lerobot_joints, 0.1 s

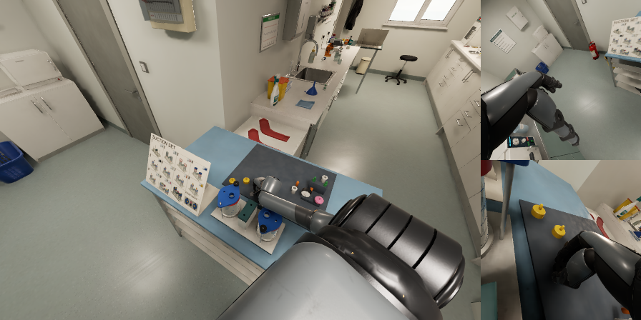R joints -4 36 -18 74 5 -33 52, 487 -464 24, 0 0 -100, 90 -43 0, 20, tips 16 26 124, 25 62 125, 6 63 124, -13 40 65. L joints -24 71 65 127 90 -97 16, 371 482 601, 0 0 -100, -100 0 0, 96, tips 17 13 122, 29 -106 123, 6 -107 125, -18 -107 121. Torso joints 928. Base. Head -38 45. Camera 114 -50 825, 56 -44 -71, -62 -79 0
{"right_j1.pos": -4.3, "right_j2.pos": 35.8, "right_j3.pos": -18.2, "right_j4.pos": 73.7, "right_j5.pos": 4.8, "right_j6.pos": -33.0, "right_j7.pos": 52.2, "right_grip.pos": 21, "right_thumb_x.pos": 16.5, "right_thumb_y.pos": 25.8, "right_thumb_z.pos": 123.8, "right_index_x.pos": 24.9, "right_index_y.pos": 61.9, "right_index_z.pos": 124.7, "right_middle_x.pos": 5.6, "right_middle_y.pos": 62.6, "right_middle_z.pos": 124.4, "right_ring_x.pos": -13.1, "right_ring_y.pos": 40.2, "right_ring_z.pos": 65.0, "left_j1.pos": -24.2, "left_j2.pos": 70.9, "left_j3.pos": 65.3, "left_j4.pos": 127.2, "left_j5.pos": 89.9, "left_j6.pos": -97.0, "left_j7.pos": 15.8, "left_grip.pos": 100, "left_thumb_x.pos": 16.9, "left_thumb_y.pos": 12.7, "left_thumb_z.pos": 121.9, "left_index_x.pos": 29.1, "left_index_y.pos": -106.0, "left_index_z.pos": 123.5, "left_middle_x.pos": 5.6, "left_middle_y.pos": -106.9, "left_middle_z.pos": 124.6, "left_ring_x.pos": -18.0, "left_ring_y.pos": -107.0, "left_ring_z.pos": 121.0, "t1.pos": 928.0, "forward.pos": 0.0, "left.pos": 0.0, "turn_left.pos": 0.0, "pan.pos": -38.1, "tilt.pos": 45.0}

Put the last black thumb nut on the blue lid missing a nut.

{"right_j1.pos": -4.4, "right_j2.pos": 36.0, "right_j3.pos": -18.1, "right_j4.pos": 74.0, "right_j5.pos": 5.0, "right_j6.pos": -33.3, "right_j7.pos": 52.1, "right_grip.pos": 4, "right_thumb_x.pos": 18.5, "right_thumb_y.pos": 41.8, "right_thumb_z.pos": 119.8, "right_index_x.pos": 23.9, "right_index_y.pos": 55.4, "right_index_z.pos": 122.5, "right_middle_x.pos": 5.6, "right_middle_y.pos": 55.8, "right_middle_z.pos": 121.8, "right_ring_x.pos": -13.1, "right_ring_y.pos": 40.2, "right_ring_z.pos": 62.0, "left_j1.pos": -24.2, "left_j2.pos": 70.9, "left_j3.pos": 65.3, "left_j4.pos": 127.2, "left_j5.pos": 89.9, "left_j6.pos": -97.0, "left_j7.pos": 15.8, "left_grip.pos": 100, "left_thumb_x.pos": 16.9, "left_thumb_y.pos": 12.7, "left_thumb_z.pos": 121.9, "left_index_x.pos": 29.1, "left_index_y.pos": -106.0, "left_index_z.pos": 123.5, "left_middle_x.pos": 5.6, "left_middle_y.pos": -106.9, "left_middle_z.pos": 124.6, "left_ring_x.pos": -18.0, "left_ring_y.pos": -107.0, "left_ring_z.pos": 121.0, "t1.pos": 928.0, "forward.pos": -0.1, "left.pos": 0.0, "turn_left.pos": 0.0, "pan.pos": -38.0, "tilt.pos": 45.0}
